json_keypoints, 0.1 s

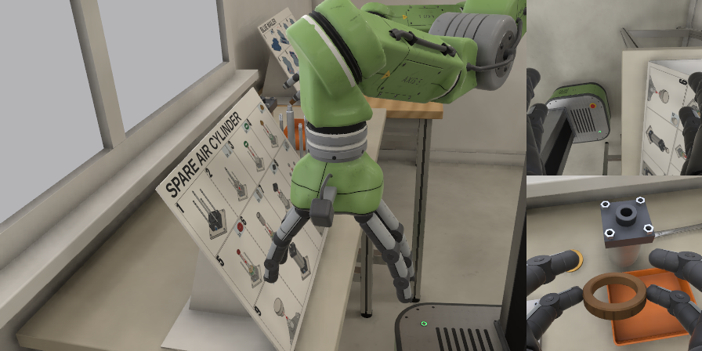R 492 -167 966, 75 -20 -63, -26 -97 0, 57, tips 19 -36 136, 18 37 137, -18 37 137, -18 -37 137. L 371 610 983, 0 0 -100, 98 -18 0, 126, tips 18 74 147, 18 -74 147, -18 -74 147, -18 74 147. Base. Camera 357 1086 1339, 17 -88 -44, -99 -15 -8
{"right": {"points": [401.7, -142.9, 1041.1, 502.1, -129.8, 966.0, 482.3, -204.1, 965.9], "thumb": [18.7, -36.2, 136.4], "index": [18.4, 36.6, 136.6], "middle": [-18.4, 36.6, 136.8], "ring": [-18.4, -36.8, 136.6]}, "left": {"points": [370.3, 610.3, 1102.9, 442.4, 597.0, 983.1, 298.6, 622.8, 982.7], "thumb": [18.4, 74.0, 146.6], "index": [18.4, -74.1, 146.5], "middle": [-18.4, -74.1, 146.5], "ring": [-18.4, 74.1, 146.5]}, "base": [0.0, 0.0, 0.000]}

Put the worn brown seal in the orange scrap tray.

{"right": {"points": [406.4, -178.1, 1005.8, 502.5, -166.5, 925.2, 480.9, -240.2, 925.4], "thumb": [18.7, -36.5, 136.8], "index": [18.4, 37.2, 136.9], "middle": [-18.4, 33.5, 136.5], "ring": [-18.4, -33.8, 136.2]}, "left": {"points": [370.4, 610.6, 1102.7, 442.6, 597.2, 982.9, 298.8, 623.0, 982.4]}, "base": [-0.1, -0.1, 0.000]}
